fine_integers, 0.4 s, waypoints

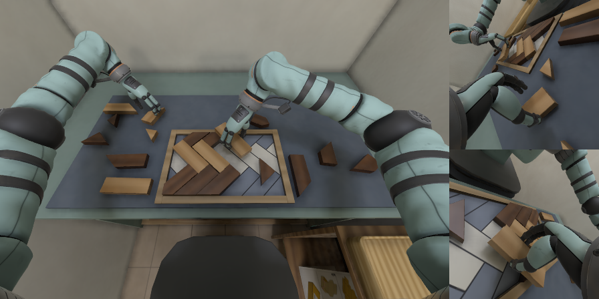R 463 -33 67, 2 0 -100, -61 80 -1, 39, tips 13 13 104, 20 64 105, 5 64 105. L 610 281 59, 0 0 -100, 37 93 0, 57, tips 13 -4 104, 20 -74 105, 6 -74 105. Base. Head 0 45. Camera 189 1 449, 53 0 -85, 0 -100 0
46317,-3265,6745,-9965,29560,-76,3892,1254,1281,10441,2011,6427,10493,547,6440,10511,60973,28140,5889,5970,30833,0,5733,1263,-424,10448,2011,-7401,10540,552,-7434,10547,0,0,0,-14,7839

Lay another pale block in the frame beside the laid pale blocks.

42065,-2901,5916,-12037,28860,109,2441,1399,3501,9946,1903,5307,10302,477,5297,10208,60986,28156,5886,5965,30830,8,5759,1297,-397,10447,2007,-7420,10539,548,-7453,10549,1,-11,-3,-17,7830
